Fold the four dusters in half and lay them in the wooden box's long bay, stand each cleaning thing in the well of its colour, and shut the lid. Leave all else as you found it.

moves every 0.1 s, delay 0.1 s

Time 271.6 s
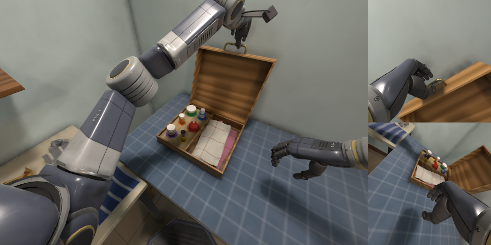C546 R574592291500600500432500573041t515519624i521575625m504575625r487575622l473578609e623569209 L556537398528587541452550428024t515472624i521434626m504433626r488432622l472431609e468540321 E511546

L500504501
L500504501
L501504501
L501504501
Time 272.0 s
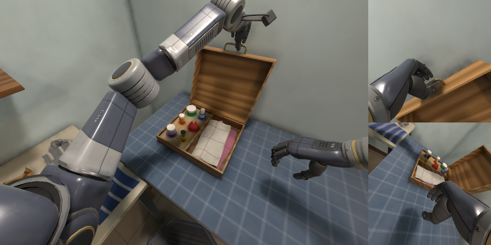C546 R574592291500600500432500573041t515519624i521575625m504575625r487575622l473578609e623569209 L557540399528587541452550428024t515472624i521434626m504433626r488432622l472431609e469541321 E511546

L500504501
hold
hold
hold
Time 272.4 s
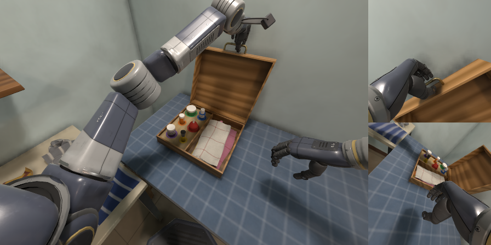C546 R574592291500600500432500573041t515519624i521575625m504575625r487575622l473578609e623569209 L558541400528587541452550428024t515472624i521434626m504433626r488432622l472431609e469542321 E511546

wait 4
Lt500497501i500506500m500506500r500506500l500505500
Li500507500
L498500498t500496500i500507499m500506499r500506500l501505500
Lt500495499i500507499m500506499r500506500l501506500
Lt500495500i500506500m500506500r500506500l500505500
